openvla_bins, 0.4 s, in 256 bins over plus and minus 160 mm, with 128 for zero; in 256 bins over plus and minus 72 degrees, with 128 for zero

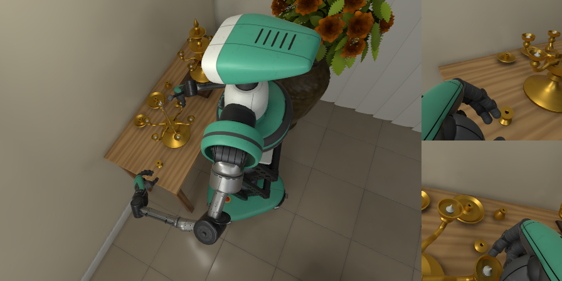R -161 -206 1376, -3 52 85, -53 -73 43, 24, tips 14 19 124, 15 71 125, 7 44 66, -10 42 58, -22 41 53. L -277 174 1245, 47 -15 87, 76 58 -31, 24, tips 14 -27 124, 24 -66 125, 7 -66 125, -10 -40 66, -22 -40 60. Base. Camera 2022, -9 -44 -89

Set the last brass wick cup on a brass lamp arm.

128 129 131 128 128 128 23 128 128 128 128 128 128 128 128 128 128 128 128 128 128 128 128 128 128 128 128 128 64 128 128 128 128 128 128 128 128 128 128 128 128 128 128 128 128 128 128
